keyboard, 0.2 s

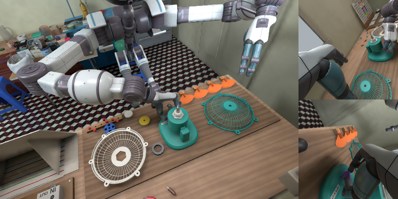R 41 592 424, 31 87 -37, 82 -5 57, 9, tips 24 36 133, 26 76 136, 9 55 79. L 340 394 518, -7 98 -16, 41 18 89, 119, tips 22 14 152, 30 -130 154, 6 -130 154. Base. Camera 1454, -10 73 67, 99 13 0

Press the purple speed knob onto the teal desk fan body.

R> a1 r2 s1 k2 l6 x9
